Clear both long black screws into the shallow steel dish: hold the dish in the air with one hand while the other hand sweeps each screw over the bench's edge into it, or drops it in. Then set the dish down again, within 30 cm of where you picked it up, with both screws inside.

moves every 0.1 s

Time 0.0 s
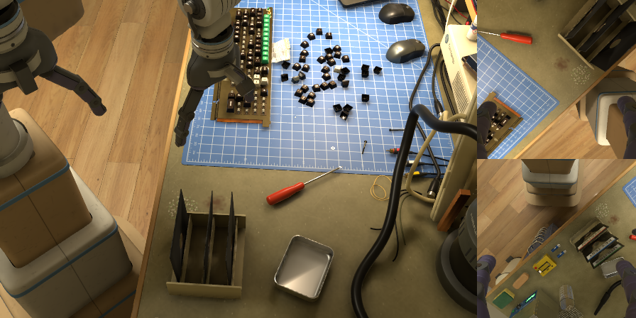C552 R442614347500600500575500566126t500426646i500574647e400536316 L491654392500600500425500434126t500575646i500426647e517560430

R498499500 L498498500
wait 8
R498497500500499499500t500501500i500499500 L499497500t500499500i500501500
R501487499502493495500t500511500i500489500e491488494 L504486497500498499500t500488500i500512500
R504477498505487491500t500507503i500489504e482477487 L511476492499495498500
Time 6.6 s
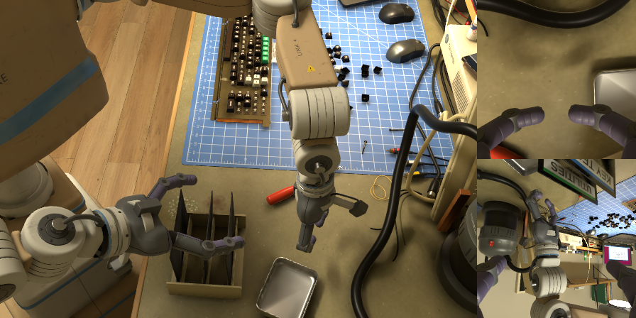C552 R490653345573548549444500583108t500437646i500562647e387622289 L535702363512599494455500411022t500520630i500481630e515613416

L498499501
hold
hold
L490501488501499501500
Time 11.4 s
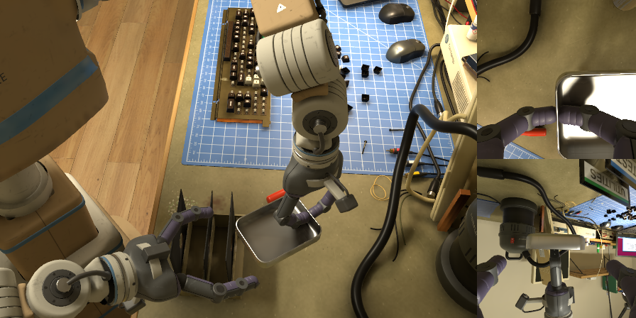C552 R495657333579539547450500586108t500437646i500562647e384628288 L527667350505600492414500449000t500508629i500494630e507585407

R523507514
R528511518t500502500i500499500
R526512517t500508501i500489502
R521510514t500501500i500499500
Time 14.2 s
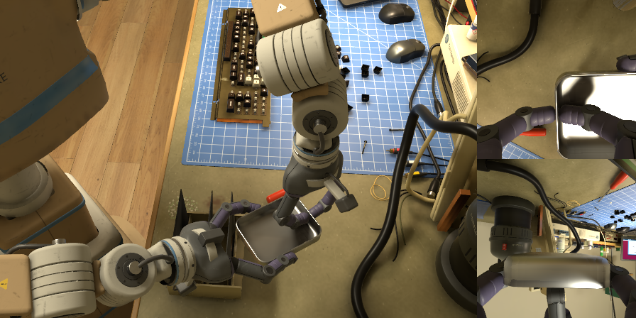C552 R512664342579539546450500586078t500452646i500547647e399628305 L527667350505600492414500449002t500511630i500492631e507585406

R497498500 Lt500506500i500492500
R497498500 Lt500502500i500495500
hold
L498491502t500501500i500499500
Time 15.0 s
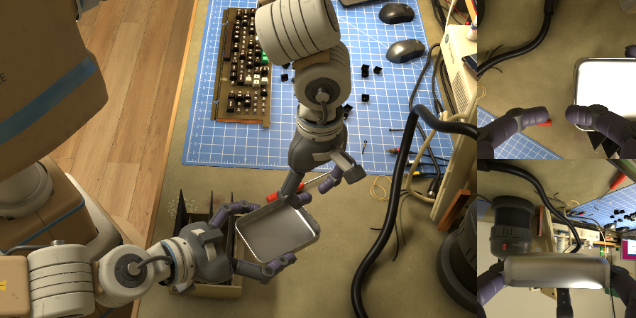C552 R511664342579539547450500586078t500452646i500547647e399628305 L530660358508599491418502443016t500517630i500485630e508579416

R498500500 L523507558498490496500
R497501498 L525511556498491496500
R497501497500499500500 L526512553499491497500
R496501497 L527513551499491497500
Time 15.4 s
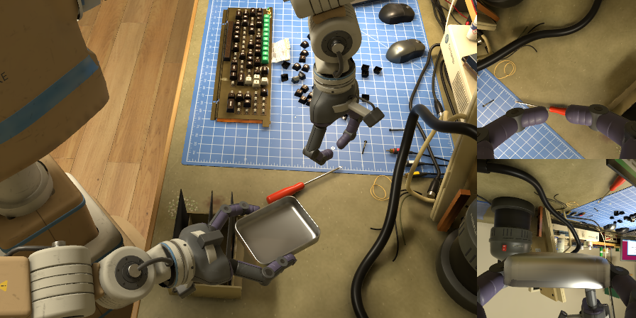C552 R511665341579539547449500586078t500452646i500547647e399629305 L542664382515598489427504432016t500517630i500484630e513584439

R496501497 L528515550498491496500
R496502497500499499500 L530516550498491496500
R497502497 L532517550498491496500
R497502497 L533518547498491496500
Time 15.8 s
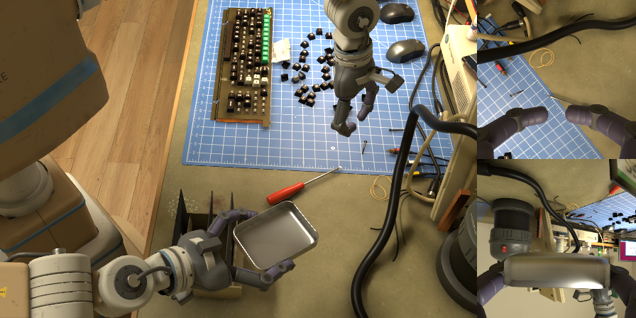C552 R511666340579539548448500585078t500452646i500547647e399629305 L556672404521597488437504423016t500517630i500484630e513594456

R497501497500499500500 L534519545497491496500
R497501496 L536522544497491496500e498523516
R497501498 L537524541497491496500e499521510
R496501498 L537527538497491495500e502518501
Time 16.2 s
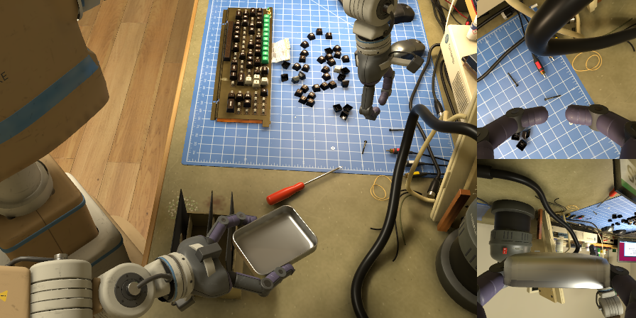C552 R510668339578539549447500585078t500452646i500547647e399630305 L571682423526596487448503415016t500517630i500484630e512603464

R496501497 L537531534497491495500
R497501497500499500500 L534536529497491495500
R497501498 L528540521496492496500
R497500499 L517536512497494496500
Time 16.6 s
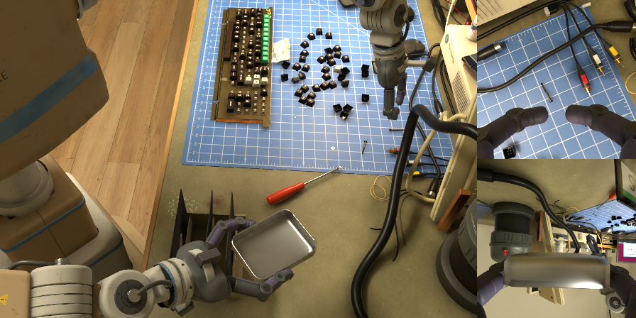C552 R510669338578539549446500584078t500452646i500547647e399630305 L586698435533594487460501409016t500517630i500484630e514610460

L508530505498496497500
R497499499 L501519499498498498500
L499508498
hold
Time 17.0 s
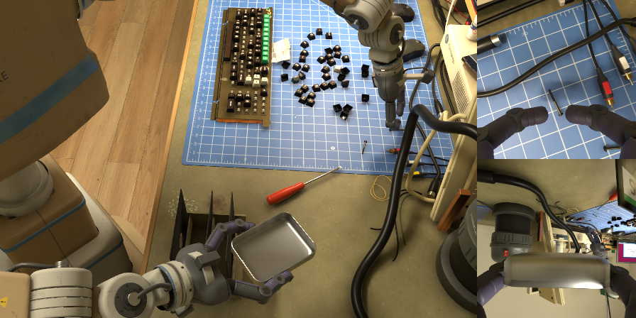C552 R510669337578539549446500584078t500452646i500547647e399630305 L589707437535592486463500407016t500517630i500484630e515615457

hold
hold
hold
L497497499
hold
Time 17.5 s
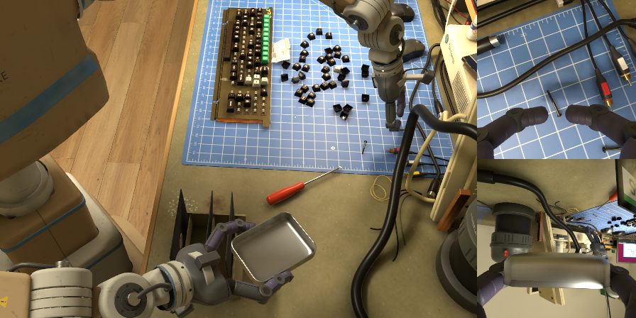C552 R510670337578539549447500584078t500452646i500547647e399630305 L589707437536592486463500407016t500517630i500484630e515615457

L498497499
hold
hold
hold
L501503500500494500500
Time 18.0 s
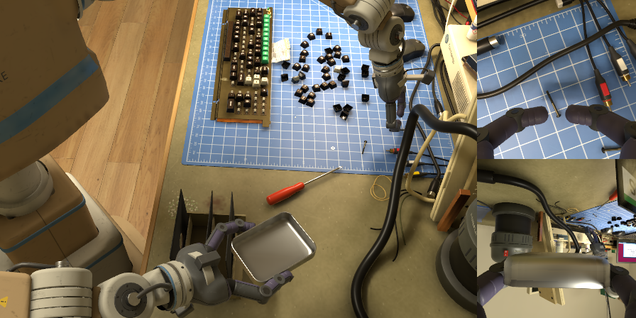C552 R510669337578539549447500584078t500452646i500547647e399630305 L589707436536592486463500407016t500517630i500484630e515615457

L504509501500488501500
L504514501501488501500
L501516500501492500500
L499514500500496500500
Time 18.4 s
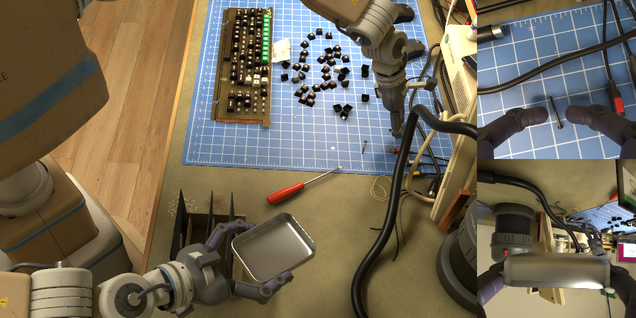C552 R510670337578539549447500584078t500452646i500547647e399630305 L591714437536593492477500403016t500517630i500484630e516621449

L498509501
L497504501
hold
hold
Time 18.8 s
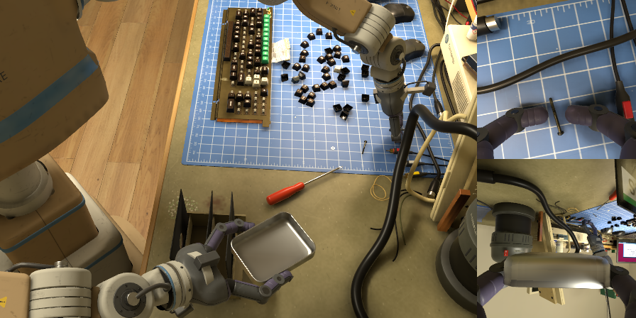C552 R510669337578539549447500585078t500452646i500547647e399630305 L592716437536593492479500402016t500516629i500484630e516623447

R498498501500499500500
Lt500500501i500499501
hold
Lt500495501i500504501
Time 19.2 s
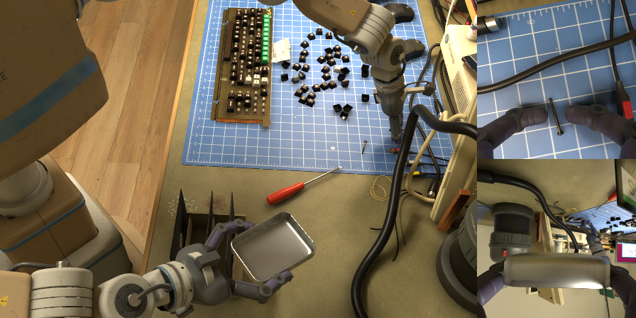C552 R510669337577539550446500584078t500452646i500547647e399629305 L592716437536593492479500402016t500516629i500484630e516623447

hold
hold
Lt500497501i500504501
Li500504501
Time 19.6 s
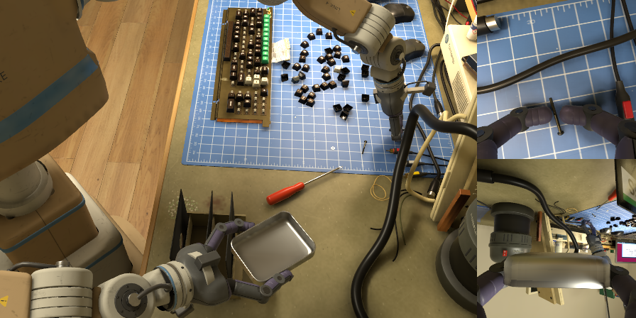C552 R510669337577539550446500584078t500452646i500547647e399629305 L592716437536593492479500402007t500511629i500488630e516623447

Lt500497501i500504501
Lt500497500i500505500
Lt500497500i500505500
Lt500497500
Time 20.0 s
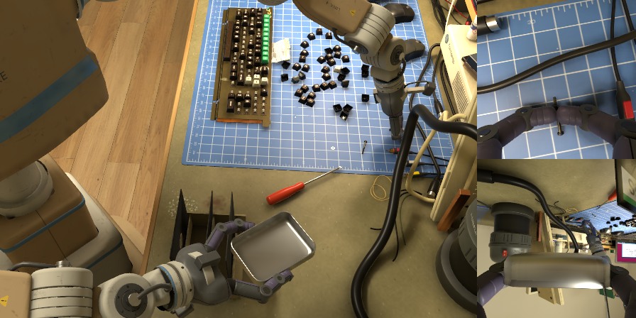C552 R510669337577539550446500584078t500452646i500547647e399629305 L592716437536593492479500402000t500508629i500493630e516623447

Lt500501500i500501500
L497500500t500499499i500504498
Li500504497
Lt500498499i500504498
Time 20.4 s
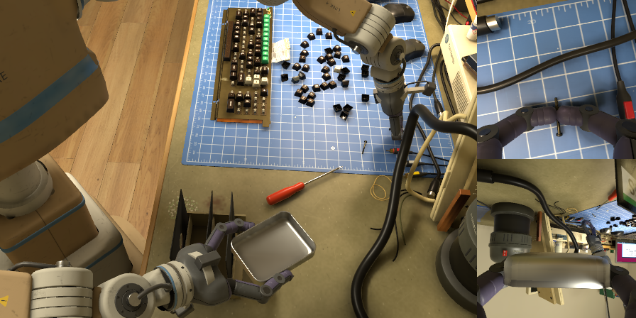C552 R510669337577539550446500584078t500452646i500547647e399629305 L592716437536593492479500402000t500508629i500493630e516623447

L495499500
L492499501501500502500
L488499502501500504500
L484499502501500505500
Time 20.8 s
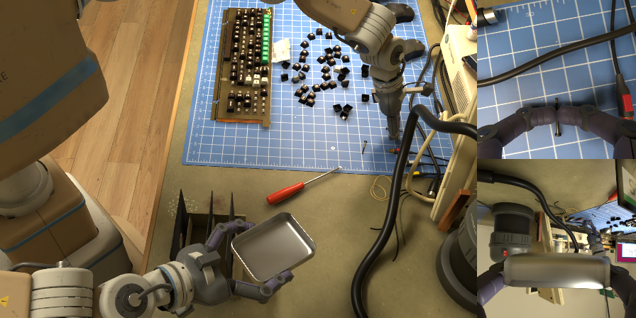C552 R510669337577539550446500584078t500452646i500547647e399629305 L589716437533594493479500402000t500508629i500493630e516623448

L481499503502500507500
L479499504502500508500
L479499503502500508500
L479499504502500508500
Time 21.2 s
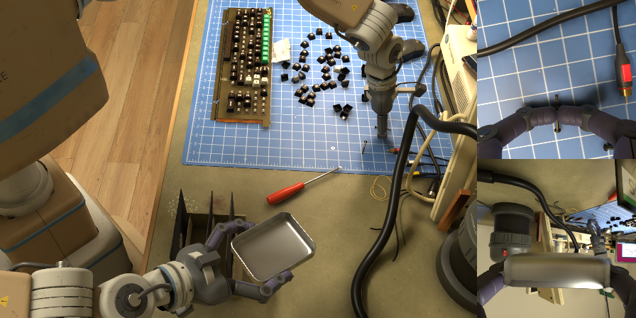C552 R510669337577539550446500584078t500452646i500547647e399629305 L582717438523597495479500402000t500508629i500493630e516620448

L480499503501501508500
L482498503501501506500
L485498502501500505500
L489498502
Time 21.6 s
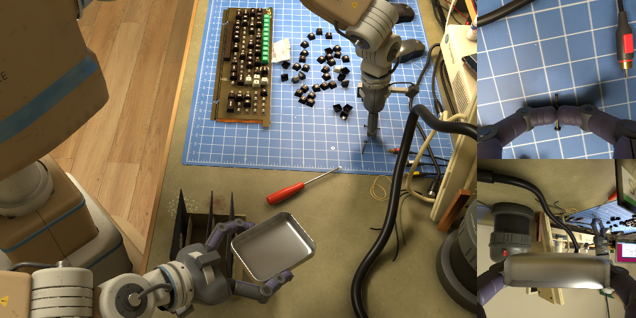C552 R510669337577539550446500584078t500452646i500547647e399629305 L577717439515599496479500402000t500508629i500493630e516619449

L493494501501500502500
L495490500
L497486499499498501500i500503499
L495484497498494501500t500499500i500502500
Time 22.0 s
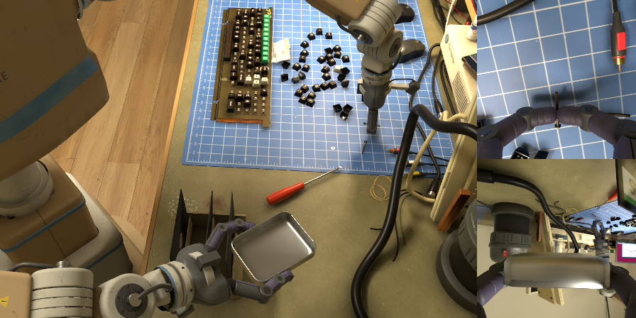C552 R510669337577539550446500584078t500452646i500547647e399629305 L575713439513599496481499402000t500508629i500493630e516617450

L490481490496489502500i500502499
L483478480495484503500
L478475472494481504500
L475474466493481504500i500503499
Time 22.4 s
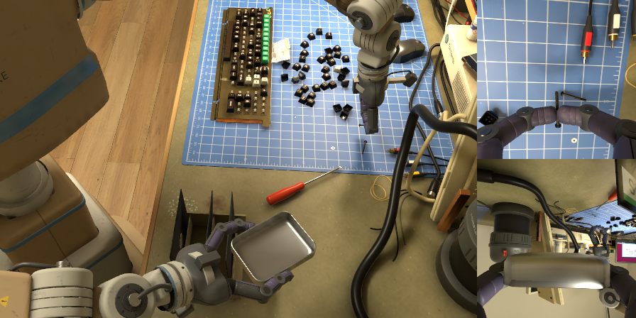C552 R510669337577539550446500584078t500452646i500547647e399629305 L569704429510599491505491401000t500508630i500494630e515612455

L473474463494481504500
L473475462494482505500t500498499
L473475461494483505500i500504498
L474476461495484505500t500497498
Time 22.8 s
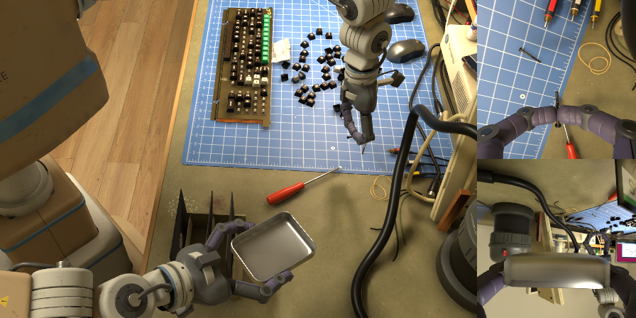C552 R510669337577539550446500584078t500452646i500547647e399629305 L558694413508599485531483406000t500508630i500494630e514609459

L474476461495484506500i500505497
L473475460495484506500e503490486
L473476459496484506500
L474476459496484506500i500504498
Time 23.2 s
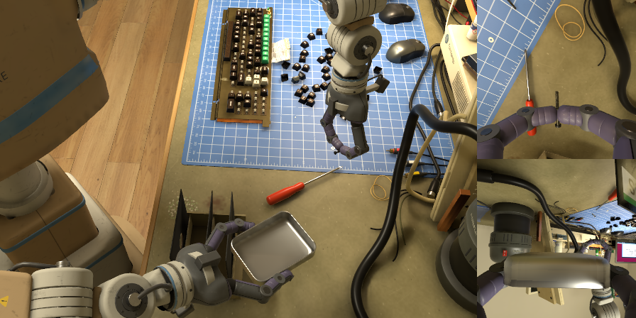C552 R510669337577539550446500584078t500452646i500547647e399629305 L547684395504598480554481418000t500508630i500494630e515605454

L475477461496485506500t500497499i500503498
L475477460496485506500t500498499e503488477
L474478459496485506500e502485476
L475478460496486506500
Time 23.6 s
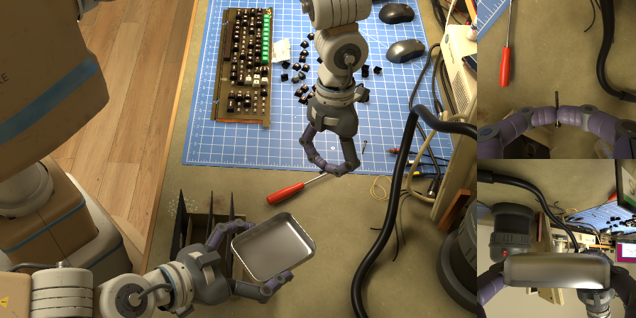C552 R510669337577539550446500584078t500452646i500547647e399630305 L537675378501597475572482433000t500508630i500494631e516600446

L476478460496486506500
L475479459496485507500e500489471
L474479457496484507500e498486469
L475480458497484507500
